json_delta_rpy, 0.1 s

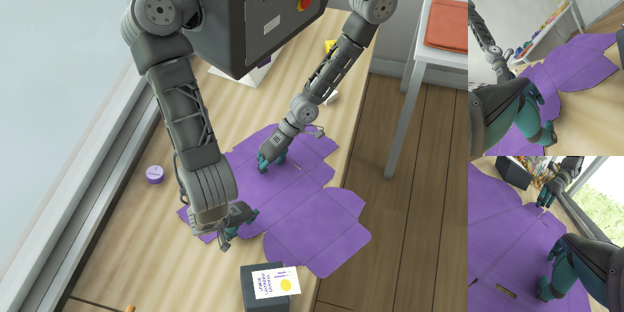R -8 -70 1, 10 8 -99, 12 99 9, 22, tips 17 21 107, 17 72 108, 6 44 74, -10 40 66. L -96 157 16, 8 -12 -99, 13 99 -11, 23, tips 17 -19 108, 17 -72 107, 6 -44 74, -10 -40 66. Base. Camera -701 791 1455, 44 -44 -78, -73 -68 -2

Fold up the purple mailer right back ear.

{"right": {"grip": 0.25}, "left": {"position": {"x": 0.0, "y": -4.8, "z": 8.5}, "grip": 0.20, "thumb": {"thumb_x": -0.2, "thumb_y": -1.2, "thumb_z": -0.9}}}
